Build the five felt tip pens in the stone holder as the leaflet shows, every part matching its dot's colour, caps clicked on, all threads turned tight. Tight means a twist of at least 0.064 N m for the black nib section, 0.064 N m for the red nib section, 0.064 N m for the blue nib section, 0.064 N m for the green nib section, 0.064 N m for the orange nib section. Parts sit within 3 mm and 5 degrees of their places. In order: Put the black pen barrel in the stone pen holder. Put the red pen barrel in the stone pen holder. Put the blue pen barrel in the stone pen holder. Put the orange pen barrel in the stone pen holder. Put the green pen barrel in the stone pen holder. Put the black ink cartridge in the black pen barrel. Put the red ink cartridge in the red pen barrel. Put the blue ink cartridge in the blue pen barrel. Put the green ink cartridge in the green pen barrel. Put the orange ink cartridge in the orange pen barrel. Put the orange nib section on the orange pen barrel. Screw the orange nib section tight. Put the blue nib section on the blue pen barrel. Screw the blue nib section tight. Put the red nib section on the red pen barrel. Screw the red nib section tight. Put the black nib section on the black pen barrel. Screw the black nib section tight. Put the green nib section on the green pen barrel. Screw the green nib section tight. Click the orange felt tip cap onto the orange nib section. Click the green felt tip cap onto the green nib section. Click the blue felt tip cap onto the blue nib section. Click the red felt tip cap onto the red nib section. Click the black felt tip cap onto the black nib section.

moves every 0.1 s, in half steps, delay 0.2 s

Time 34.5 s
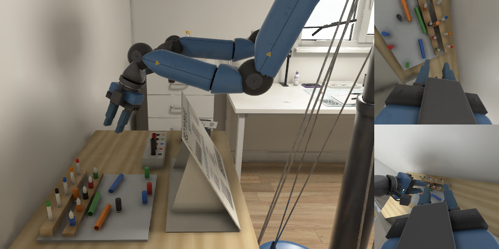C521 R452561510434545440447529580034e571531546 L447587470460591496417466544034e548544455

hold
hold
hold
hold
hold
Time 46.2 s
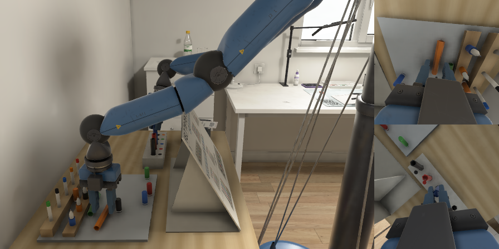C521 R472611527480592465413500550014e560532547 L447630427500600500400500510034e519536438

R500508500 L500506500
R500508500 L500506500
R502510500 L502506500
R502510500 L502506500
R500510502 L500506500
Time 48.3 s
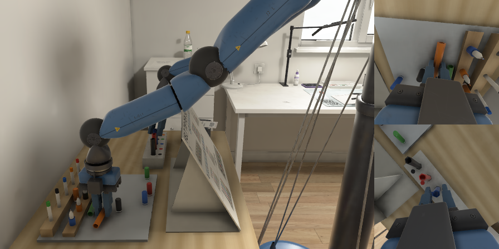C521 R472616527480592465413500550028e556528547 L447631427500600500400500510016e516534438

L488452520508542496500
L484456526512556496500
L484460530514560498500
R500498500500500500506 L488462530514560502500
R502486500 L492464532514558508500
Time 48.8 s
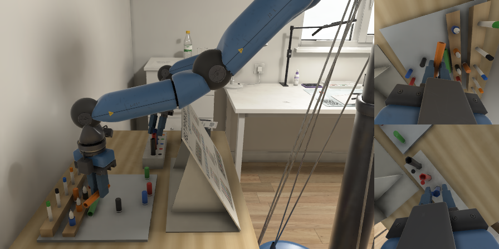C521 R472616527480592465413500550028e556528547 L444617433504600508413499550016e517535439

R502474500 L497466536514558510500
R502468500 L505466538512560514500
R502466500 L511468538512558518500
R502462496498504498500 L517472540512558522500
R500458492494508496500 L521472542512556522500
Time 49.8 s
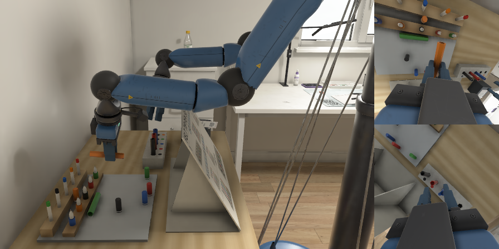C521 R472598522483589458422513561034e561533546 L449601453490595530505470595016e534548444

R497450458474530476500 L529480546510554530500
R497450456474530476500 L531480546510554530500
R495452456474528474500 L533478547510554530500
R493452458474526474500 L535476547510552530500
R495456458474526474500 L537476547510552530500
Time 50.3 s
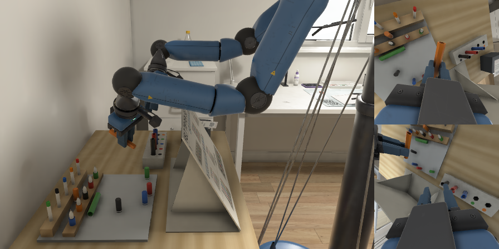C521 R471585510488580442449545573034e558530545 L458595466483587546560472575016e546554445

R495460460476524472500 L539476547510554530500
R495466464478522472500 L539478545510552530500
R494474468480518478500 L535480539508544526500
R498486472486512484500 L528484532506536522500
R500500474492506490500 L518488520504524514500
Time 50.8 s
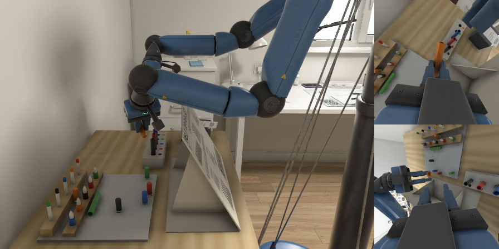C521 R469574499492568428481570568034e553524544 L468589479486578561594490534016e555557447

R504514474496502496500 L510494510504514508500
R504522474 L504498504
R504524474 L502498502
R504518478
R504514484500500500466
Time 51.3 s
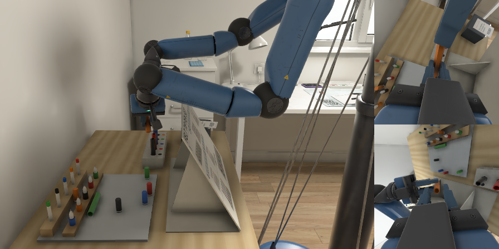C521 R469577492493565424488575565034e551521541 L472587483489575565598499518016e557557447

R502508492
hold
hold
R502500500
hold
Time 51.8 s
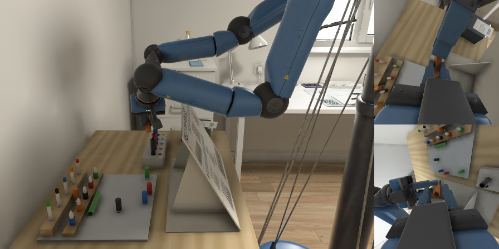C521 R470579489494565424488575565029e551520540 L472587483489575565598499518016e557557448

R502500500
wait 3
L500500498500500500518
hold
L500498500
L500498500
hold
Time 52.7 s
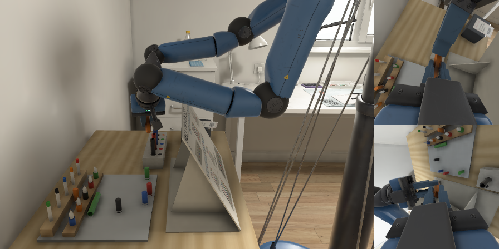C521 R470579489493565424488575565014e551521540 L472587483489575565598499518017e557557448

hold
R498502506 L502494494
R498510516502500500500 L504482484
R496510530508500500500 L498478474498500500488
R493500544514502498500 L488488468492502500500
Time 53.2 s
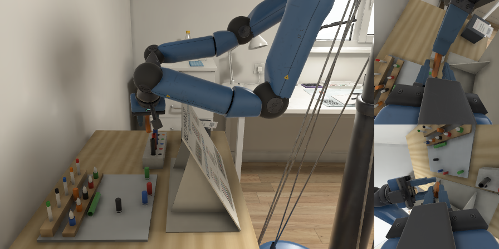C521 R470580490494565424488575565014e550519540 L472585481489575565598499518034e557557447

R491490560524502498500 L477508464486504498500
R493488574534504499500 L461530455478504496500
R495496584538506499500 L447544445470504498500
R497512590540506501500 L443552439468506498500
R501526594540506503500 L439554437468506498500
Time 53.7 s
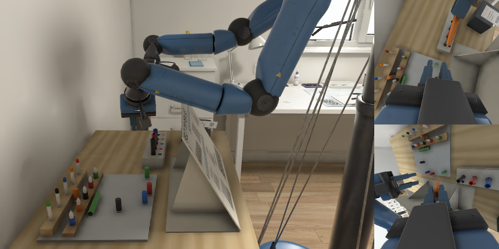C521 R468579506492580440491559580014e551522543 L465588471492583555599500515022e550555446

R505534592536506505500 L435550435468506498500
R505540590534506505500 L435548435466506495500
R507544588534508507500 L437548435466508493500
R509546582534508507500 L445554437466508499500
R513548580534506507500 L457564437464504511500
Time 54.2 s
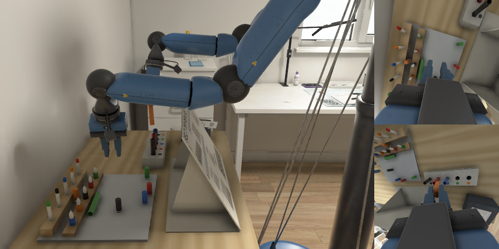C521 R469589533486596474496525597014e557529547 L446604452500597526600498508022e526543444

R513546570530506508500 L471568448466502517500
R515546554522504506500 L483566462474502520500
R511540536516502504500 L490556478484502516500
R506532518 L496544490492502510500
R502522506 L496526498
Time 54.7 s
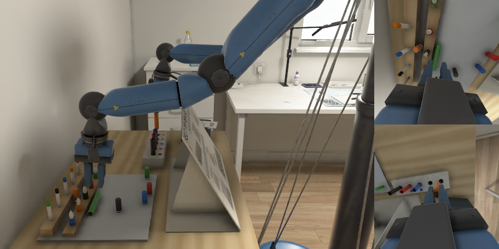C521 R472600549480598497499503600014e563535548 L439620440489599502599511504022e522540444

R500510502502500500500
L500500500
hold
hold
hold
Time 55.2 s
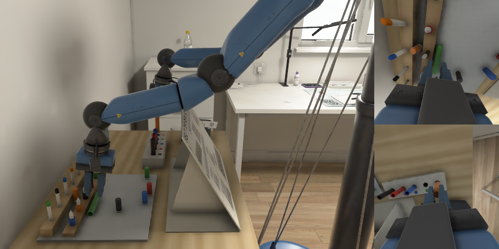C521 R472604551480598500499500600014e563535548 L438624439486599499599514503022e522540444

L500500500
R500504500 L500504500
R500508500 L498508500500500502500
R500508500 L500510500
R500508500 L500510502500500502500
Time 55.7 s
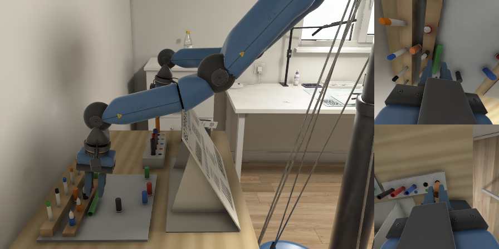C521 R472605551480598500499500600014e563535548 L438625439486599499599514503022e522539444

R500510498 L500510502
R500510498 L500510500500498502500
R500510500 L500510500
R500508500 L500510500500500502500
R500508500 L500510500
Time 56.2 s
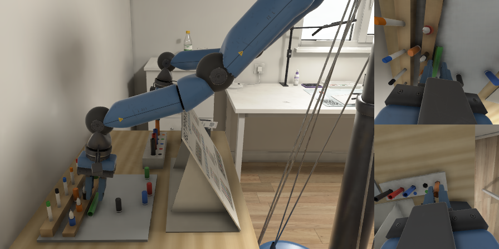C521 R472608551480598500499500600014e562534548 L438628439484599499599516504022e521539445

R500510500 L502510500500500502500
R500510500 L500508500
R502508500 L502508500
R502508500 L504506500
R502510500 L510502500500500496500
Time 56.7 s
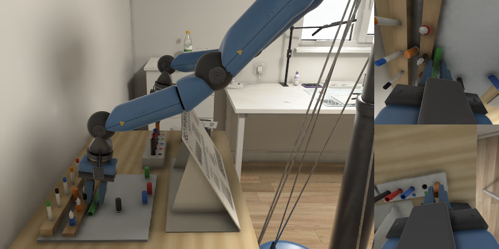C521 R472611551480598500499500600014e561534548 L438631440483599499598517504022e520538444

R500510500 L512500500500500494500
R500510500 L512500500500500494500
R500510500 L516502502500500494500
R500508500 L518504502500500494500
R500508500 L518504502500500494500
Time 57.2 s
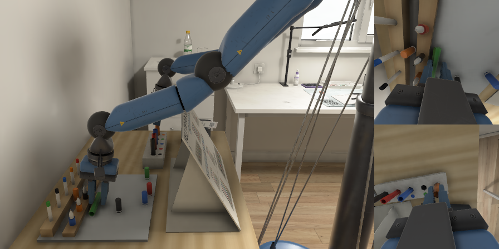C521 R472614551480598500499500600014e560532548 L440631440486599499599514504023e520538445

R500508500 L520506500500500492500
R500506500 L518508500500500492500
L514508500500500492500
L516506502500500492500
R500502500500500500514 L518508502500500492511
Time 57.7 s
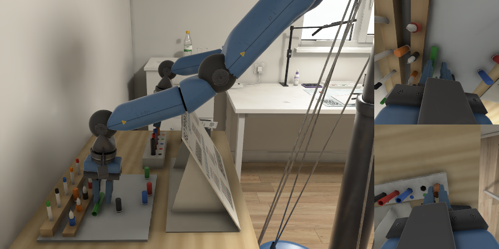C521 R472615551479598500499500600014e560531548 L443630440490600499599510504023e522540445

L516510502
hold
L506510500
L504508500
hold
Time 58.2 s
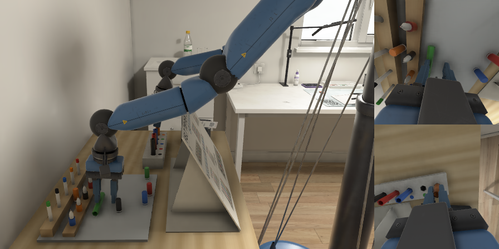C521 R472615551479598500499500600018e560532548 L445630440493600499600507504035e523540445

hold
hold
hold
L508502500
L506498500
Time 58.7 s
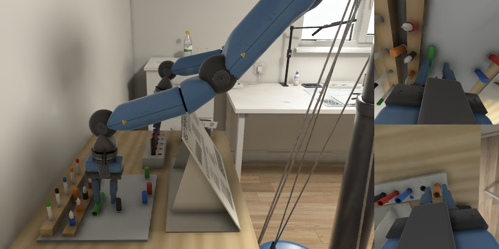C521 R472616551479598500499500600028e560532548 L445630440493600499600507504035e522540445

L502496500500502498490
L496496502
L490496502500500502500
L488498500
L488500500500500504500
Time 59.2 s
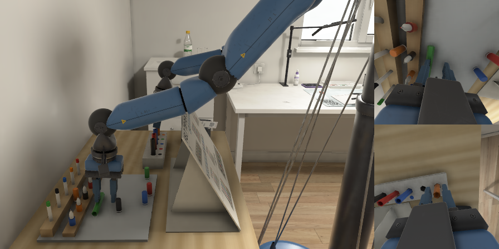C521 R472616551479598500499500600028e560532548 L445630440494600499600506503033e523540445

L488498502
L490500502500500504500
L488498500
L490502500500500502500
L492504500
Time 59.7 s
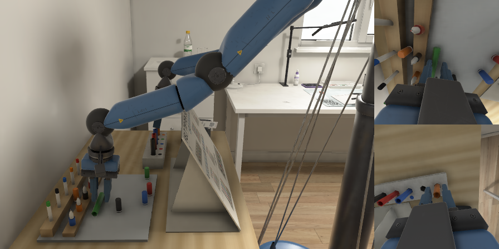C521 R472616551479598500499500600028e560532548 L442630440491600499600509504025e520538445

L498508500
L500510500
L500510500
L498510500
L498508500
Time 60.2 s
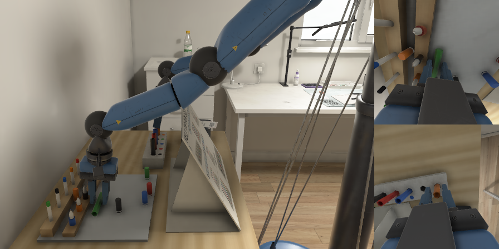C521 R472616551479598500499500600028e560532548 L440632440490600499599510504025e517535445

hold
hold
hold
L502500500500500500475
hold
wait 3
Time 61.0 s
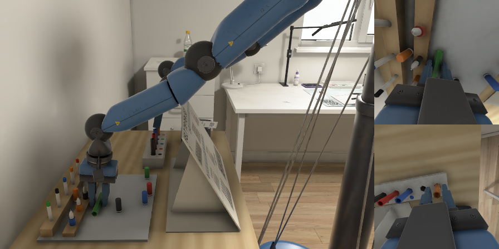C521 R472616551479598500499500600028e560532548 L440633440490600499599510504025e513532444

hold
hold
hold
L500482500
R500498500500500500506 L500462502502498500500
R502486500 L504454506506490494500
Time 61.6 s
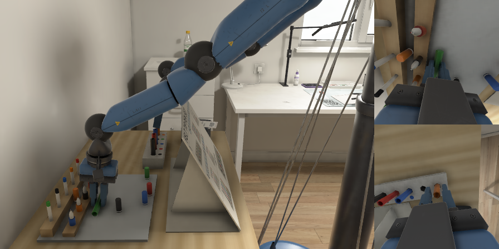C521 R472616551479598500499500600028e560532548 L440633440490600499599510504016e513532444

R502472500 L504450512510478488500
R502468500 L504452520516464480500
R500466500500502500500 L506456528520454472500
R496462494496504500500 L508458532522450470500
R494458486492508502500 L509460536520448470500
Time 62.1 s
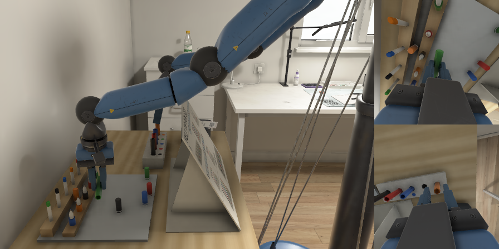C521 R472610551479598500500500600034e562534548 L441620444500600508597498525016e517535444

R492454472486518504500 L511464538520446470500
R489450458480526504500 L511466538520446472500
R483446448476530506500 L511472540520446474500
R479446442472534508500 L509476542520446474500
R479448438470536508500 L503476542520448474500
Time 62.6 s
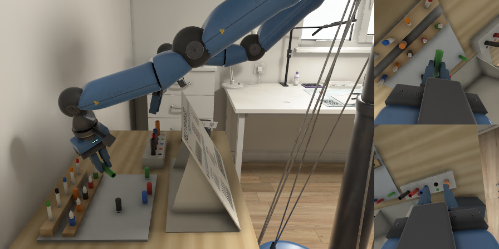C521 R469596542475596490519515597034e564536547 L444610455517592535563462568016e506523441

R479450436470536510500 L503476544520448472500
R477458434472536512500 L501476544518448470500
R477466432472536514500 L499476542518448470500
R477474430474538516500 L497474540518448468500
R475484428476538518500 L497476542521450466500
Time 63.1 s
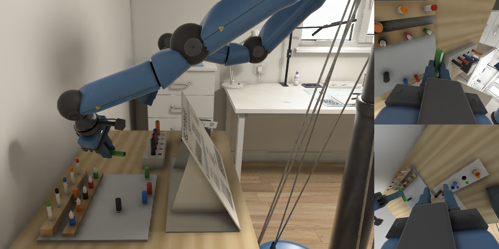C521 R463583524459588475547543577034e567538542 L444603467516579559511439578016e506522440

R475492428478536520500 L493476542521452466500
R475498430478536520500 L491480542521452464500
R475498434478536520500 L489480542521452464500
R477500438478536520500 L487480542521454464500
R477502444480530518500 L489484538519458466500
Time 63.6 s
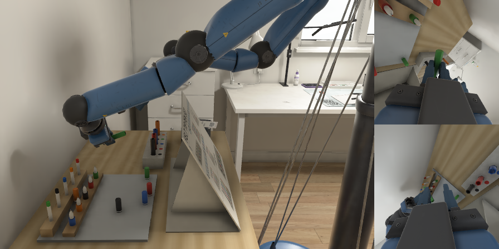C521 R455581504436573476559567545034e571541534 L442597479507561579455431557016e509527441

R477506452486520514500 L488486532516464470500
R477512464492512508500 L492490524514474478500
R476520478496504504500 L494494514508484488500
R476522484 L498498506504492494500
R476522486 L500498502
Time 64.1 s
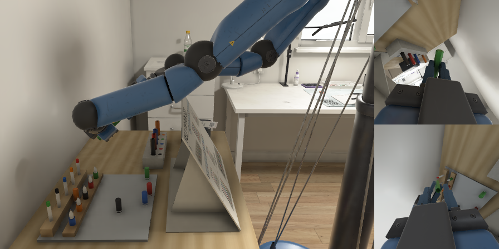C521 R449583493425563480558577527034e570539528 L439594486497550587427440532016e513531442

R480518488500500500500
R486514492500500500466
R494508496
hold
hold
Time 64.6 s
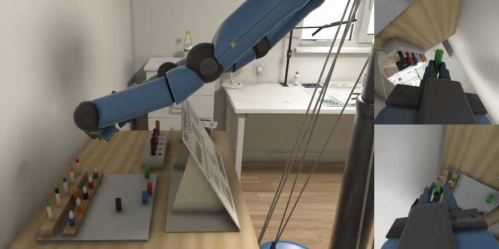C521 R444589489425563480558577526034e562531525 L439594487496549587425440530016e514533442

R500498500
hold
hold
R500500500
hold
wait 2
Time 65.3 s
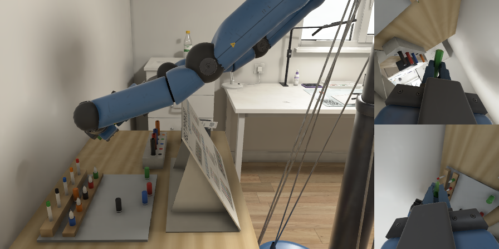C521 R444589489425563480558577526014e561530525 L439594487496549587425440530016e514533442

L500498500500500500518
hold
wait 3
L502500500
R500500502 L502498498
R500504512 L502490484
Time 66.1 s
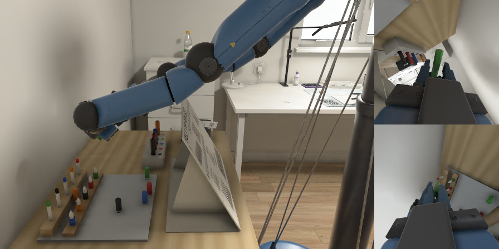C521 R444589489425563480558577526014e561530525 L439594487496549587425440530034e514533442

R500510524502500500500 L503482466
R499514538506498498500 L507478444498500500500
R499516550512494496500 L513478426494500498500
R499514564522490494500 L523484410490498498500
R499512570528486490500 L531494404488496496500
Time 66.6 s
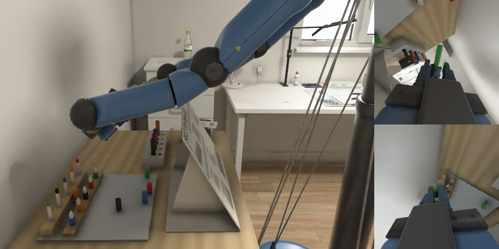C521 R443591496426564481558576530014e561530527 L440590477496550586425441530034e517535439

R503510576530482488500 L538504403486496494500
R507510576532480486500 L538508401484496494500
R511512576532478486500 L540512401482494494500
R515510574530474484500 L543514403482494494500
R523514570528472482500 L545512405482494494500
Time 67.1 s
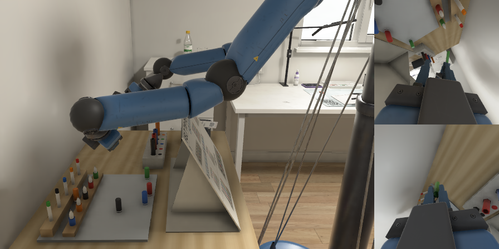C521 R444595516435575489557558558014e559530534 L449590450495561579421449534034e526541431

R527514562526472482500 L545512405480492494500
R533514553526470482500 L545512403480492494500
R537514543524468482500 L547510405482494494500
R542512533522466482500 L549510405482492496500
R544508525520466480500 L550510403480492496500
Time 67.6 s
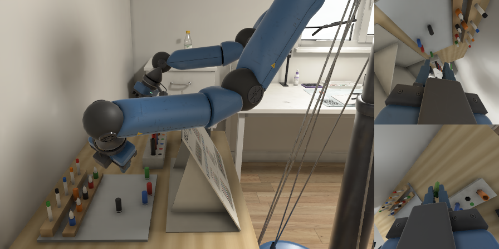C521 R452599533451587494544530584014e558530541 L461593423493574566416460536034e534545424

R548502517518466480500 L549508405480492494500
R550498513516466480500 L549508405482492496500
R550498509516468480500 L551508405482492496500
R548500505514470482500 L553508405480492494500
R538506503510476486500 L551508407480490496500
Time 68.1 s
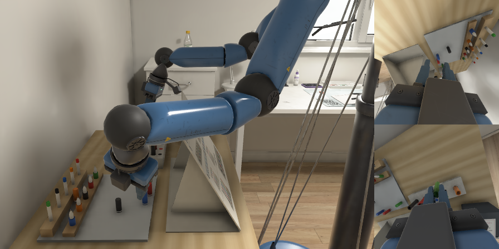C521 R464600539469595497517508598014e562534543 L475596397491585552412469535034e541546418

R528514502506482488500 L551508407480490496500
R516516500504490494500 L555508407480492494500
R506516500502496498500 L555508407480492494500
R502512500 L555508407480490496500
L557506407480490496500
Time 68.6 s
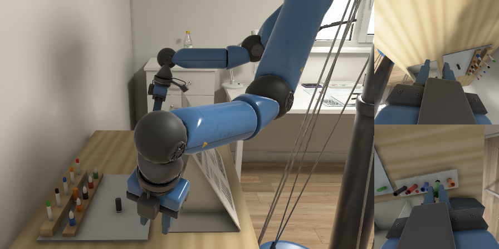C521 R472603539479598500500500600014e564536543 L490598371492593535407480532034e547546411

L559504409480492496500
L559504407478492496500
L559504409478492496500
L559502409478492496500
L559502409478492496500
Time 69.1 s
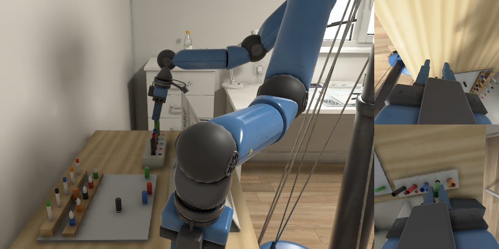C521 R472604539479598500500500600014e564536543 L508600342493599514404490526034e553543403

L561502409478490496500
L561500413478490496500
L559498417478492496500
L549498433482494498500
L537498449486496498500
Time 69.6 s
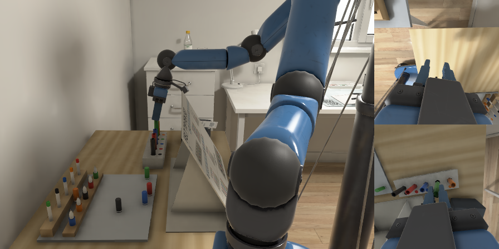C521 R472604539479598500500500600014e564536543 L525600318497600494402498519034e557540395

L523498466490498498500
L512500482494498500500
L504498494
L502498498
L500500500
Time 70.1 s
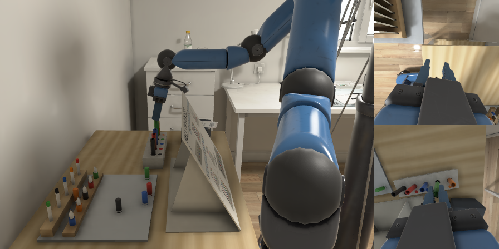C521 R472604539479598500500500600014e564536543 L531600309498599486401500517034e559538393

hold
hold
R500504500
R500508500
R500510500
R500510500
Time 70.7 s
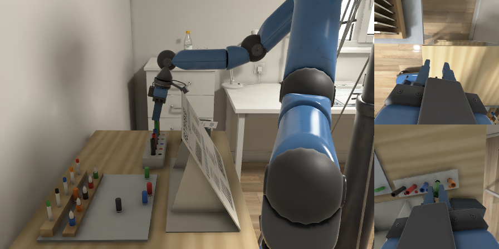C521 R472605539479598500500500600014e564536543 L531600309498599486401500517034e559538393

R500510500
R502510500
R500510500
R500510500
R500510500
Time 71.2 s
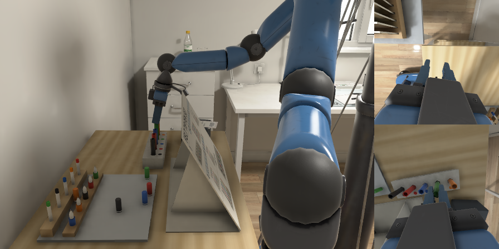C521 R472608539479598500500500600014e563535543 L531600309498599486401500517034e559538393

R502510500
R500510500
R500510500
R500508500
R500508500
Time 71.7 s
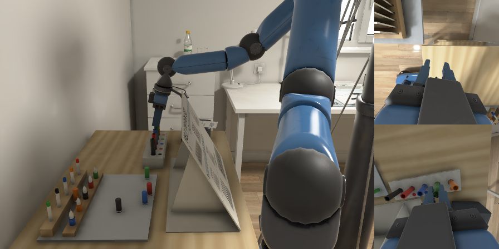C521 R472611539479598500500500600014e562534543 L531600309498599486401500517034e559538393

R500510500
R502510500
R502510500
R500510500
R500510500
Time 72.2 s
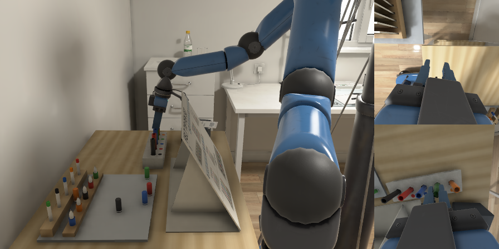C521 R472614539479598500500500600014e562534543 L530600309498599486401500517034e559538393

R500508500500500500514
R502506500
hold
hold
hold
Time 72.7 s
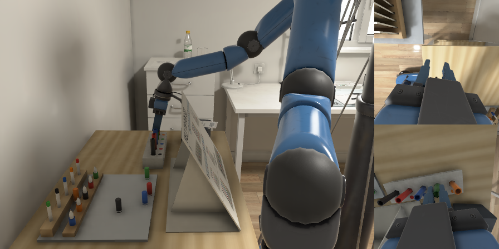C521 R472616539479598500500500600028e561533543 L530600309498599486401500517034e559538393

hold
hold
R500480502498500500506
R500464502
R500460500500500500500
R494462500502500502500
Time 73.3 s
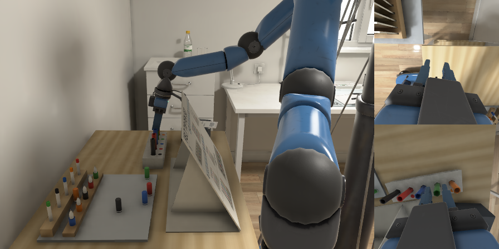C521 R472612539479598499500501600028e562534543 L530600309498599486401500517034e559538393

R476464504504500508500
R462468507506500512500
R458472509508500512500
R464476507506500512500
R482486504
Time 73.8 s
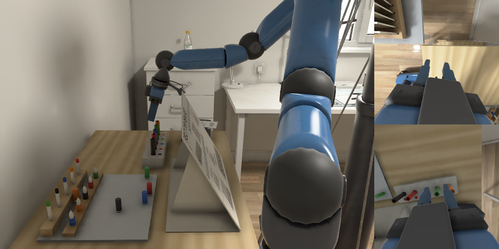C521 R465602541471596504500496600034e561533542 L531600309498599486401500517034e559538393

hold
R500498500
hold
hold
B498501495
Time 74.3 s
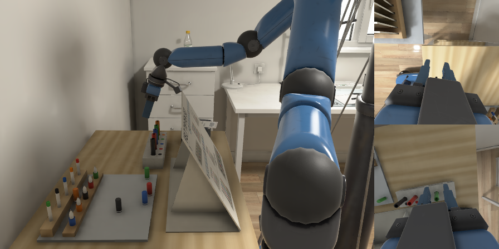C521 R463601541469595505500495600034e560532542 L531600309498599486401500517034e559538393

B496503488
B493506479
B490508470
B486510462
B484512455
